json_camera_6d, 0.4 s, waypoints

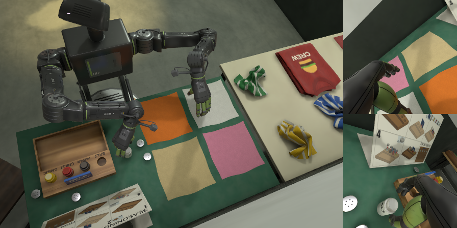R -206 156 1156, -11 44 89, -46 77 -44, 52, tips 15 13 124, 23 80 125, 7 80 125, -10 40 66, -21 39 60. L 106 -46 1168, -11 43 89, -37 -85 37, 96, tips 15 12 123, 21 -106 124, 4 -106 125, -13 -107 122, -28 -104 102. Base. Camera 1216, 11 -44 -89
{"right": {"position": [-0.206, 0.156, 1.156], "rotation": [0.878, 0.463, -0.119, -0.465, 0.769, -0.440], "gripper": 0.052, "thumb": [0.015, 0.013, 0.124], "index": [0.023, 0.080, 0.125], "middle": [0.007, 0.080, 0.125], "ring": [-0.010, 0.040, 0.066], "little": [-0.021, 0.039, 0.060]}, "left": {"position": [0.106, -0.046, 1.168], "rotation": [-0.921, 0.292, -0.258, -0.373, -0.852, 0.367], "gripper": 0.096, "thumb": [0.015, 0.012, 0.123], "index": [0.021, -0.106, 0.124], "middle": [0.004, -0.106, 0.125], "ring": [-0.013, -0.107, 0.122], "little": [-0.028, -0.104, 0.102]}, "base": [0.000, 0.000, 0.000]}

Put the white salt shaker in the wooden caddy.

{"right": {"position": [-0.206, 0.159, 1.163], "rotation": [0.880, 0.461, -0.118, -0.461, 0.765, -0.449], "gripper": 0.052, "thumb": [0.015, 0.013, 0.124], "index": [0.023, 0.081, 0.125], "middle": [0.007, 0.080, 0.125], "ring": [-0.010, 0.040, 0.065], "little": [-0.022, 0.039, 0.059]}, "left": {"position": [0.107, -0.046, 1.168], "rotation": [-0.921, 0.292, -0.258, -0.373, -0.852, 0.369], "gripper": 0.096, "thumb": [0.015, 0.012, 0.123], "index": [0.021, -0.106, 0.124], "middle": [0.004, -0.106, 0.125], "ring": [-0.013, -0.107, 0.122], "little": [-0.028, -0.104, 0.102]}, "base": [0.000, 0.000, 0.000]}
